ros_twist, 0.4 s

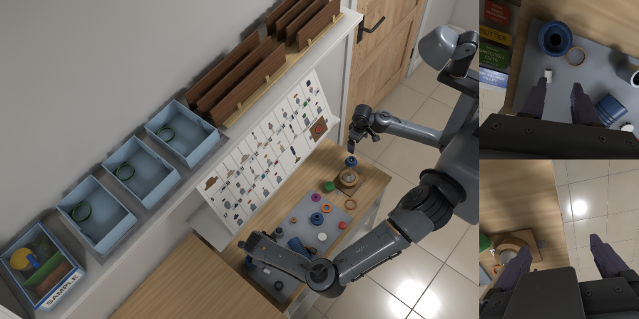R 451 -108 123, 0 0 -100, 0 -100 0, 94. L 423 559 98, 6 -3 -100, 15 -99 3, 39. Base. Camera -17 803 1694, 45 -28 -85, -72 -67 -16

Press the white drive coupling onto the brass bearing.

right_twist: {linear: {x: 0.000, y: 0.000, z: 0.000}, angular: {x: 0.00, y: 0.00, z: 0.00}}
right_gripper: {position: 0.094}
left_twist: {linear: {x: 0.003, y: 0.046, z: -0.010}, angular: {x: 0.02, y: 0.10, z: 0.06}}
left_gripper: {position: 0.039}
cmd_vel: {linear: {x: 0.000, y: 0.000}, angular: {z: 0.000}}
